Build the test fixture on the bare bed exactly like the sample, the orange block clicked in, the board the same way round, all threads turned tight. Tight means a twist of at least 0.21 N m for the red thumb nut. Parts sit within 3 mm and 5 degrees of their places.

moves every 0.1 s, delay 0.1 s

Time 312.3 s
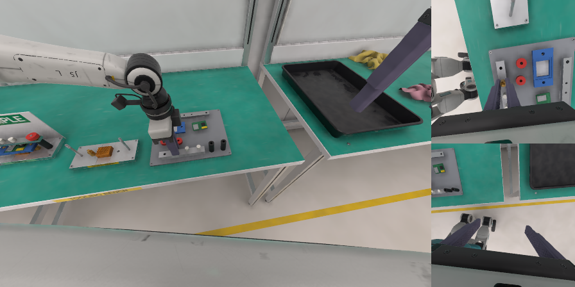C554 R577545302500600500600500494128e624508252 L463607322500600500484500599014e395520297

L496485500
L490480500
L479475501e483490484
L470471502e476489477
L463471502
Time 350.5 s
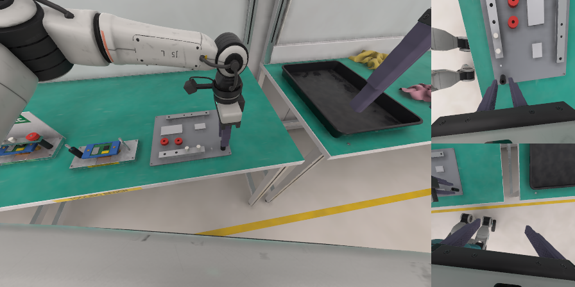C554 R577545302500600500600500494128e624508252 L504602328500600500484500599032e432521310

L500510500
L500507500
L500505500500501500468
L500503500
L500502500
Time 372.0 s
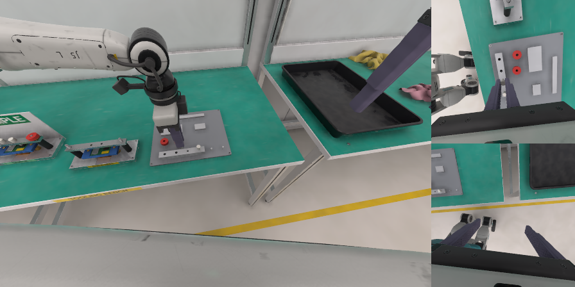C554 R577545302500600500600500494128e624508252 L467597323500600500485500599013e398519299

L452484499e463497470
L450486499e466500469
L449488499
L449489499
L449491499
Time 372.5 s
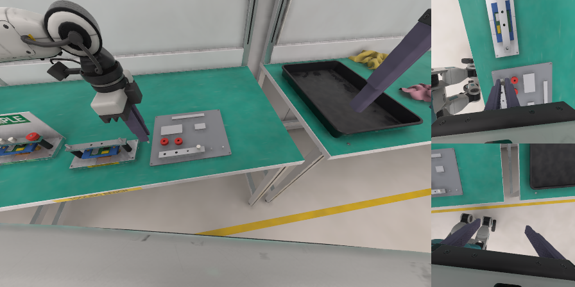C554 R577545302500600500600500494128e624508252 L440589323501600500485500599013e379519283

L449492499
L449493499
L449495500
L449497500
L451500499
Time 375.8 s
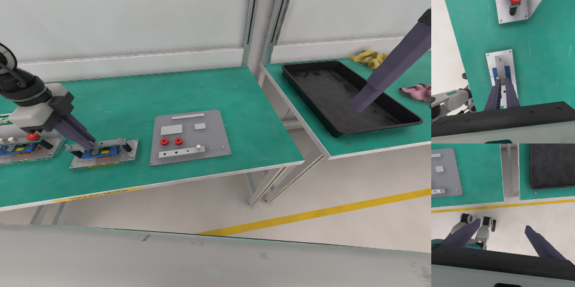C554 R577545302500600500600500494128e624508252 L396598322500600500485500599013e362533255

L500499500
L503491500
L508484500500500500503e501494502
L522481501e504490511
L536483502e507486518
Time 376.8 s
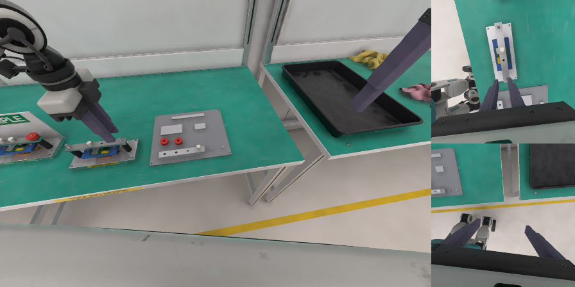C554 R577545302500600500600500494128e624508252 L422589323500600500485500599026e369524270

L553505502e527487534
L553506502e530487533
L552507502
L552509502
L552510502
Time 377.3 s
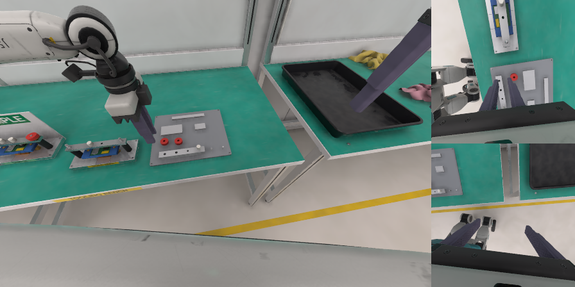C554 R577545302500600500600500494128e624508252 L450592324499600500485500599026e385518289

L551511502
L549512502e540499524
L542514502
L533514501
L520513501
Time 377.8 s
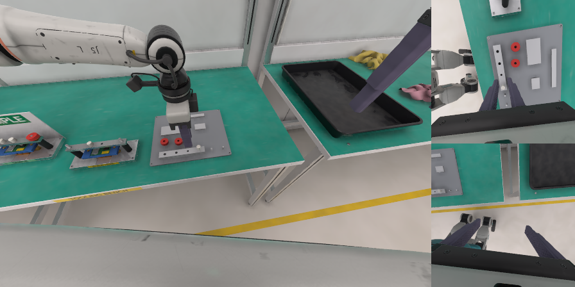C554 R577546302500600500600500494128e624508252 L477599325499600500485500599026e407518303

L509511501
L503507500
hold
hold
hold
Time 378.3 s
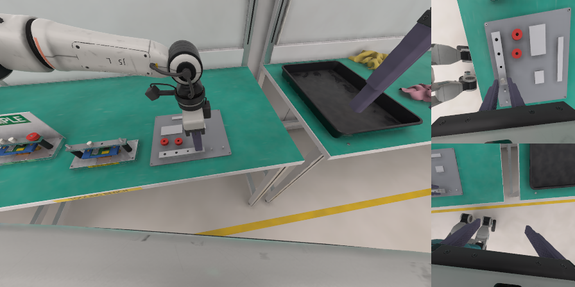C554 R577546302500600500600500494128e624508252 L483603325500600500485500599026e412521306

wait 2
L500505500
L500509500
L500509500
L500506500500500500484
L500503500
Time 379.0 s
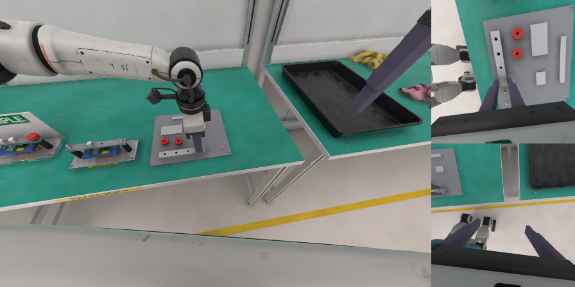C554 R577546302500600500600500494128e624508252 L483606325500600500485500599026e412522306

L500502500
hold
L500501500500500500496
hold
L500501500500500500496
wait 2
L500497500
L500492500
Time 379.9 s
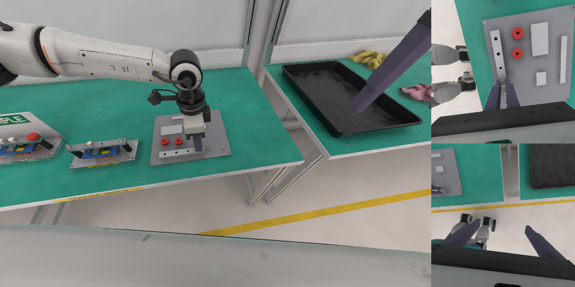C554 R577546302500600500600500494128e624508252 L483607325500600500485500599013e412523306

L500487500
L498485499
L491483500
L481482500
L467482499
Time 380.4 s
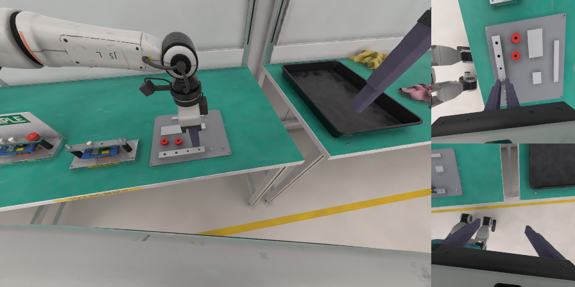C554 R577546302500600500600500494128e624508252 L480599325500600501485499599013e410519305

L456483499e462493478
L450485499e460495474
L449486498
L449487499
L449489499
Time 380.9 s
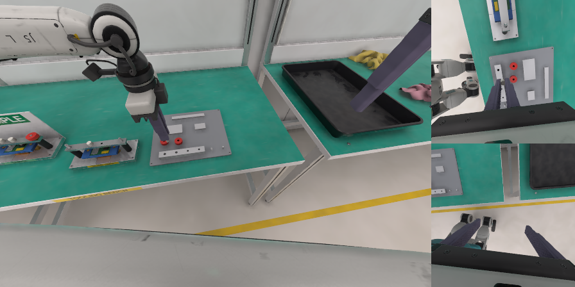C554 R577545302500600500600500494128e624508252 L455590324501600501485500599013e390517292

L448491499
L448492499
L448493499e475508468
L448494499e478507468
L449497499
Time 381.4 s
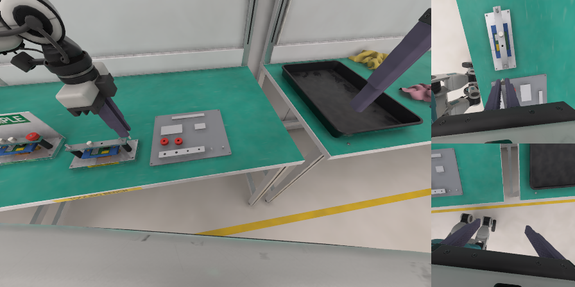C554 R577545302500600500600500494128e624508252 L427586324501600501485500599013e372522275

L450501499
L457505499
L467509499
L481512500
L492512500
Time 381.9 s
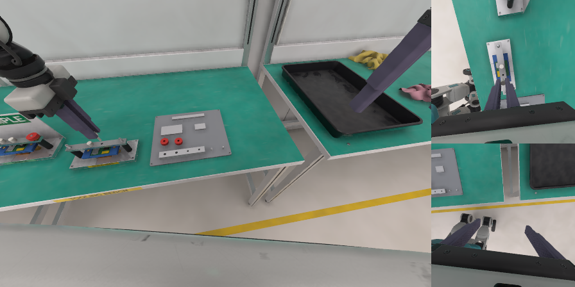C554 R577546302500600500600500494128e624508252 L405588323501600500485500599013e364528261

L498507500
hold
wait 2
L500501501
L500503501
L500504500
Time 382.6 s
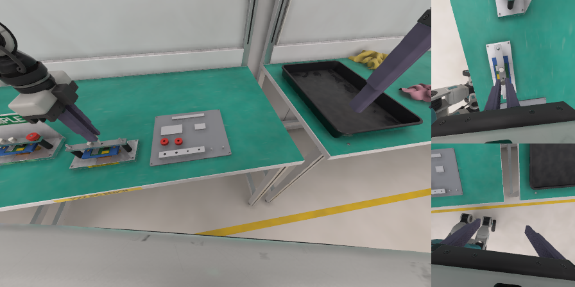C554 R577546302500600500600500494128e624508252 L404591323500600500485500599013e364529260

L500505500
L500505500
L500505500
L500505500
L500505500
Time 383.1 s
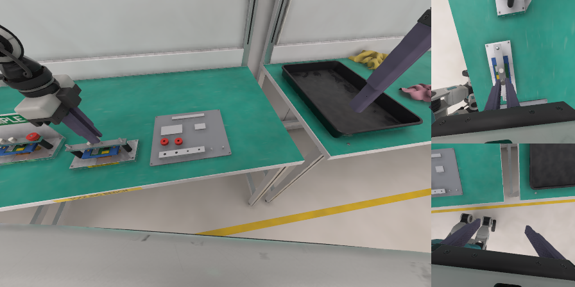C554 R577546302500600500600500494128e624508252 L404593324500600500485500599013e364530260

L500505500
L500505500
L500505500
L500505500
L500505500
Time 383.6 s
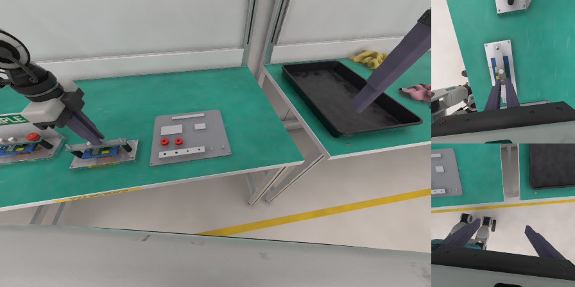C554 R577546302500600500600500494128e624508252 L404596324500600500485500599013e364530260

L500505500
hold
hold
L500501500500500500510
hold
hold
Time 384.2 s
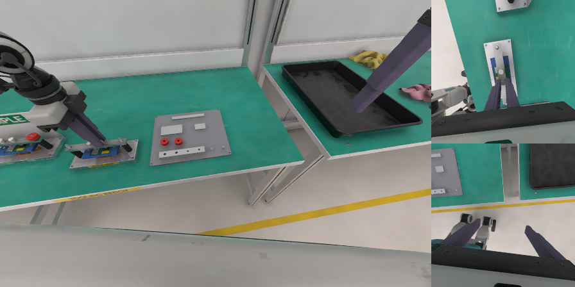C554 R577546302500600500600500494128e624508252 L404598324500600500485500599013e364531260

hold
L501499500
L503492500
L507485502500499500500
L516485504500492500500
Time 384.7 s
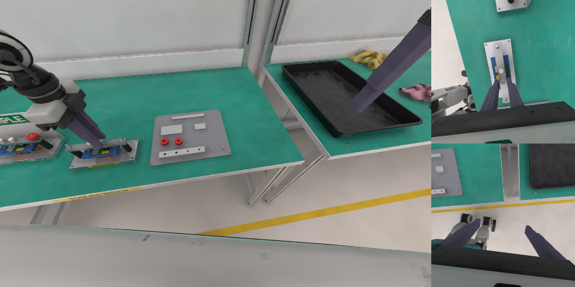C554 R577545302500600500600500494128e624508252 L404596324500600500484500599023e364531260

L526488507500485500516e508488517
L531494508500482500500e512487523
L532499508500481500500e513488523
L532503508500481499500
L531504508500481499500
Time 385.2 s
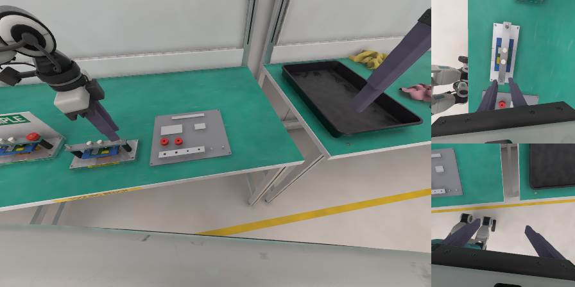C554 R577545302500600500600500494128e624508252 L419592327500600500457499590038e369525270

L531506507500481499500
L531508507500480500500
L531510508500480500500
L530511508500481500500
L529513508501481500500
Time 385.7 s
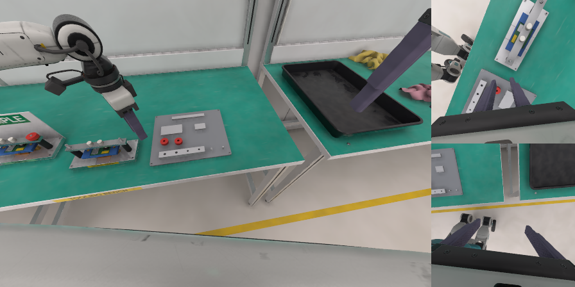C554 R577545302500600500600500494128e624508252 L436596331500600500427500569039e378522282

L527515507501481500500
L524519506500481499500
L520521505500482499500e515503514
L512518502501487500500
L505513501501492500500
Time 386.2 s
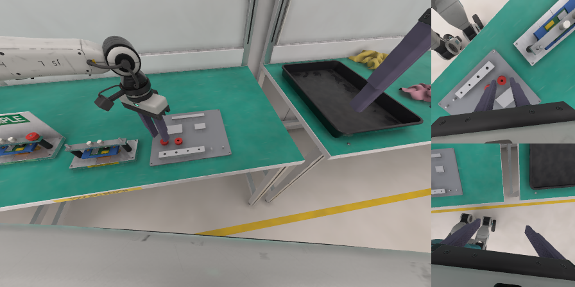C554 R577545302500600500600500494128e624508252 L449606334500600500408500540039e388523292

L501507500
hold
hold
L500506500
L500512500
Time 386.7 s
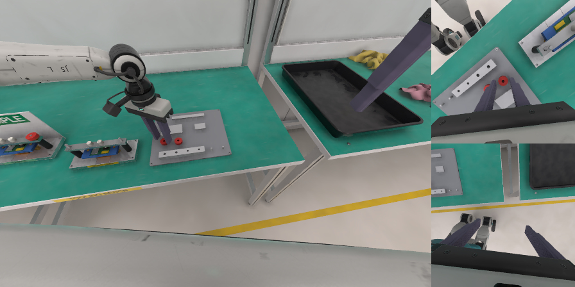C554 R577545302500600500600500494128e624508252 L450608335500600500407500536039e389524294

L500511499
L500505500500500500461
L500502500
L500502500
hold
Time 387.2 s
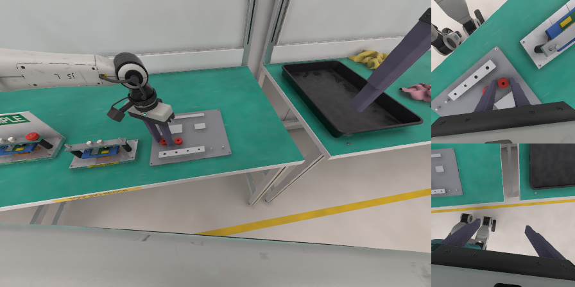C554 R577545302500600500600500494128e624508252 L450612334500600500407500536032e389526294

hold
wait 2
L498492500
L495481499500499500500
L486470497500492500500
L475465495500485500500
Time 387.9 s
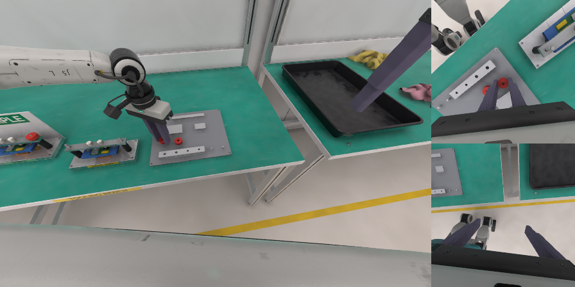C554 R577545302500600500600500494128e624508252 L449609334500600500406500535029e388524293

L464467492500482500500
L457472490500481500500e473493468
L452477490499481500500
L450481490499481501500
L449486489499480501500
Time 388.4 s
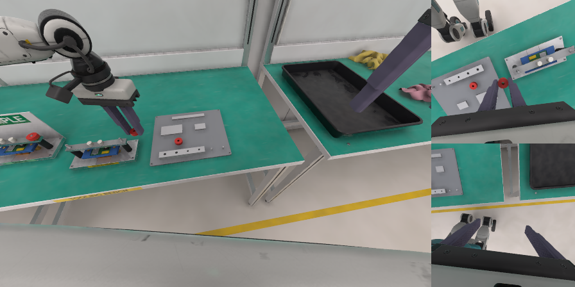C554 R577545302500600500600500494128e624508252 L429592330501600501400501503029e374521277

L449488489500480501500
L448490489500481501500
L447493488500481501500
L447497488500481501500
L449502489499481501500
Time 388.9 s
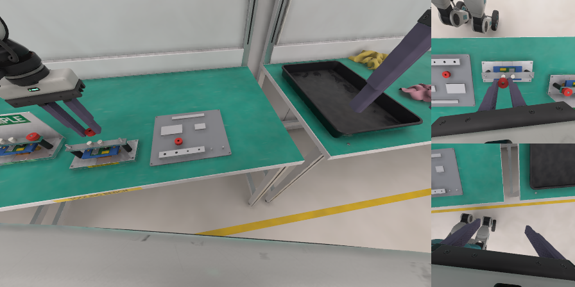C554 R577546302500600500600500494128e624508252 L401586324500600501406500467029e364528259

L457507491499481500500
L466512493500482501500
L480514496500487501500
L492513499500493501500
L498507500
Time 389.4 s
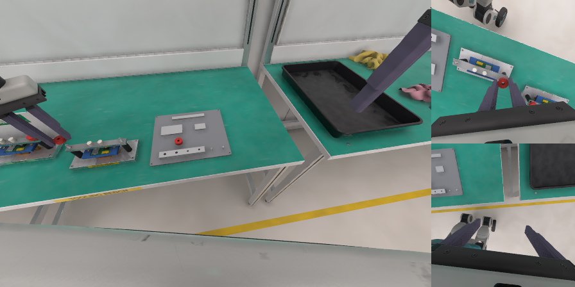C554 R577545302500600500600500494128e624508252 L380591320500600500421500438029e360534248

L500502500
hold
hold
L501501500
L501502500
L501503500
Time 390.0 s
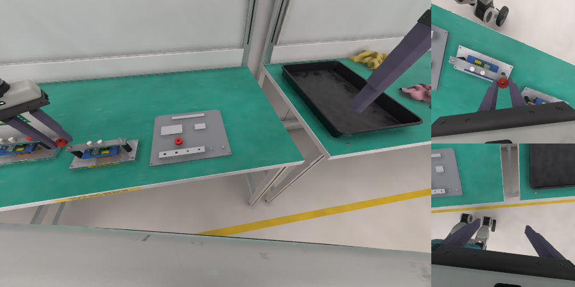C554 R577546302500600500600500494128e624508252 L380593320499600500422500437029e360534248

L500504500
L500505500
L500506500
L500506500
L500505500
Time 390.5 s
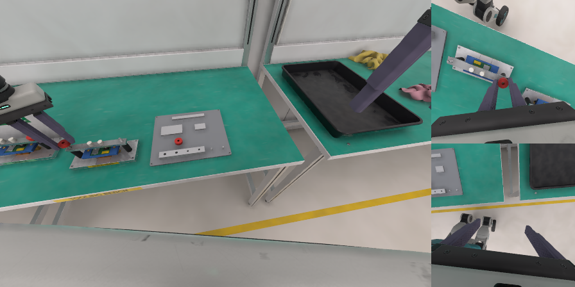C554 R577545302500600500600500494128e624508252 L380595320499600500422499437029e360535248

L500504500
hold
hold
L500501500500522499500
L501501500500544500500
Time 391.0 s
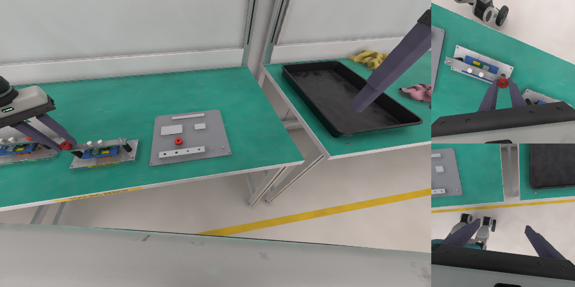C554 R577546302500600500600500494128e624508252 L380596320499600500422499437029e360535247

L501501501501552500500
L501501501500553499500
L500501500500553499500
L500501500500553499500
L500501500500553500500
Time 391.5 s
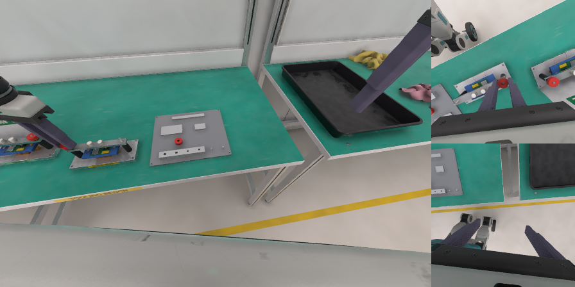C554 R577546302500600500600500494128e624508252 L380596320500600500403499523029e360535247

L500501501500553499500
L500501501500553499500
L500501501500553500500
L500501500500553500500
L500501500500553500500
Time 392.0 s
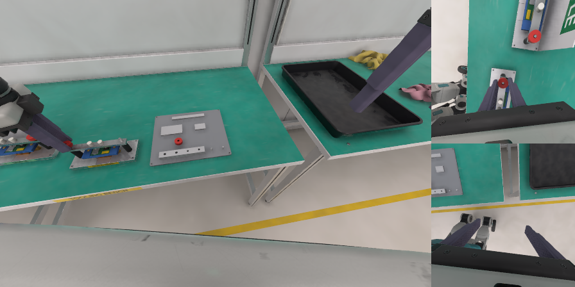C554 R577546302500600500600500494128e624508252 L380597320500600501466499594029e360535247

L500501501499553500500
L500501501499553500500
L500500501500553500500
L500500501500553500500
L500500501500553500500
